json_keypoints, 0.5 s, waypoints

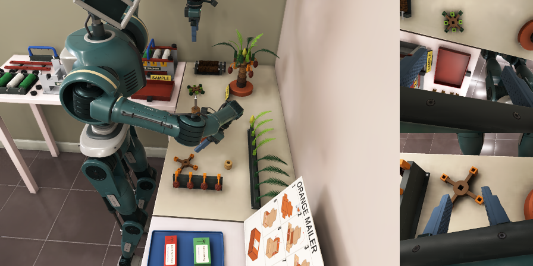R 354 -61 947, -67 -22 -71, -30 95 0, 45. L 315 400 1211, 0 0 -100, 0 -100 0, 110. Base. Camera 429 -978 1823, -5 75 -66, 100 7 0
{"right": {"points": [434.5, -35.1, 1032.4, 363.8, -91.9, 947.4, 344.1, -30.2, 947.2]}, "left": {"points": [314.8, 399.8, 1330.9, 315.1, 334.8, 1210.9, 314.8, 464.8, 1210.9]}, "base": [0.0, 0.0, 0.000]}

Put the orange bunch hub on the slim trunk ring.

{"right": {"points": [407.8, -60.5, 989.3, 337.3, -117.7, 904.4, 317.4, -56.1, 904.1]}, "left": {"points": [314.8, 399.7, 1331.2, 315.1, 334.7, 1211.2, 314.8, 464.7, 1211.2]}, "base": [0.0, -0.2, 0.000]}
